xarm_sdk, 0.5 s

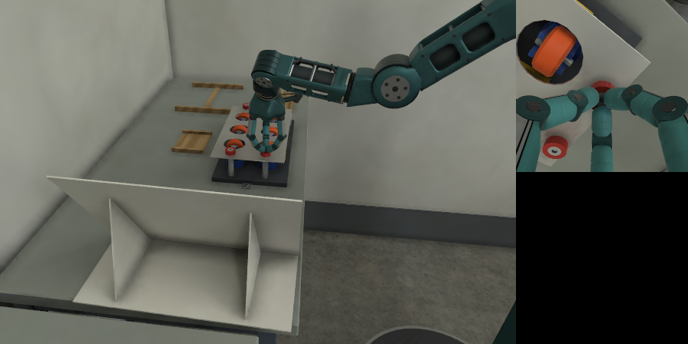R 544 261 114, 0 1 -100, -80 60 0, 7, tips 0 -12 153, 10 6 151, -10 6 151. Base. Camera -176 830 632, 67 -50 -55, -60 -80 1
arm.set_servo_cartesian([544.3, 261.2, 114.4, 179.8, 0.4, -127.2])
arm.set_gripper_position(38)
arm.move_thumb(0.0, -12.3, 152.6)
arm.move_index(9.9, 5.7, 151.1)
arm.move_middle(-9.6, 5.5, 151.1)
base.move(0.0, 0.0, 0.0)

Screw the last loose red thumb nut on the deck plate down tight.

arm.set_servo_cartesian([543.8, 261.8, 119.0, 179.8, 0.2, -121.8])
arm.set_gripper_position(72)
arm.move_thumb(0.0, -13.3, 152.6)
arm.move_index(13.8, 8.2, 154.5)
arm.move_middle(-12.6, 7.5, 154.2)
base.move(0.2, 0.0, 0.0)
